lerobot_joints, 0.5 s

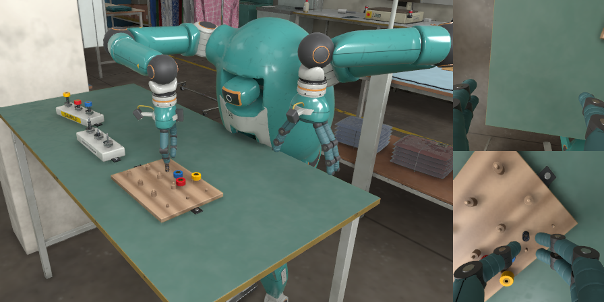R joints 110 36 -77 93 95 -88 -139, 460 12 60, -2 -2 -100, -76 -65 3, 18, tips 0 -18 146, 12 17 147, -12 17 146. L joints 86 110 -56 128 -70 87 -48, 352 362 139, 0 0 -100, 0 -100 0, 126, tips 0 75 145, 12 -74 147, -12 -74 147. Torso joints 428. Camera 1068 763 531, -67 -60 -43, -67 74 2
{"right_j1.pos": 109.9, "right_j2.pos": 35.8, "right_j3.pos": -77.1, "right_j4.pos": 93.4, "right_j5.pos": 94.9, "right_j6.pos": -88.2, "right_j7.pos": -139.5, "right_grip.pos": 14, "right_thumb_x.pos": 0.0, "right_thumb_y.pos": -18.5, "right_thumb_z.pos": 145.6, "right_index_x.pos": 11.5, "right_index_y.pos": 16.6, "right_index_z.pos": 146.7, "right_middle_x.pos": -11.5, "right_middle_y.pos": 16.7, "right_middle_z.pos": 146.4, "left_j1.pos": 86.2, "left_j2.pos": 110.4, "left_j3.pos": -55.9, "left_j4.pos": 128.4, "left_j5.pos": -70.3, "left_j6.pos": 86.8, "left_j7.pos": -47.5, "left_grip.pos": 100, "left_thumb_x.pos": 0.0, "left_thumb_y.pos": 75.1, "left_thumb_z.pos": 145.4, "left_index_x.pos": 11.5, "left_index_y.pos": -74.0, "left_index_z.pos": 146.6, "left_middle_x.pos": -11.5, "left_middle_y.pos": -74.0, "left_middle_z.pos": 146.6, "t1.pos": 428.1}

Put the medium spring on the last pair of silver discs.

{"right_j1.pos": 109.5, "right_j2.pos": 35.2, "right_j3.pos": -77.1, "right_j4.pos": 93.1, "right_j5.pos": 94.5, "right_j6.pos": -87.7, "right_j7.pos": -140.9, "right_grip.pos": 14, "right_thumb_x.pos": 0.0, "right_thumb_y.pos": -18.0, "right_thumb_z.pos": 145.0, "right_index_x.pos": 11.5, "right_index_y.pos": 16.8, "right_index_z.pos": 146.4, "right_middle_x.pos": -11.5, "right_middle_y.pos": 16.2, "right_middle_z.pos": 146.4, "left_j1.pos": 86.2, "left_j2.pos": 110.4, "left_j3.pos": -55.9, "left_j4.pos": 128.4, "left_j5.pos": -70.3, "left_j6.pos": 86.7, "left_j7.pos": -47.6, "left_grip.pos": 100, "left_thumb_x.pos": 0.0, "left_thumb_y.pos": 75.1, "left_thumb_z.pos": 145.4, "left_index_x.pos": 11.5, "left_index_y.pos": -74.0, "left_index_z.pos": 146.6, "left_middle_x.pos": -11.5, "left_middle_y.pos": -74.0, "left_middle_z.pos": 146.6, "t1.pos": 428.1}
